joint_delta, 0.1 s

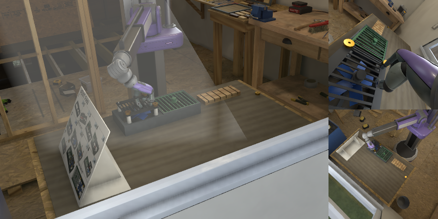R joints 22 87 299 35 -100 -110, 757 -182 123, 0 0 -100, 0 100 0, 16, tips 15 21 122, 15 69 123, 6 36 87, -9 32 78, -18 32 70. Torso joints 691. Base. Camera 2174 -436 870, -85 20 -48, 27 96 -7

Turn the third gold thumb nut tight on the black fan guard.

R499499490500500501502t500499500i500505500m500500500r500500500l500500500 B500500500
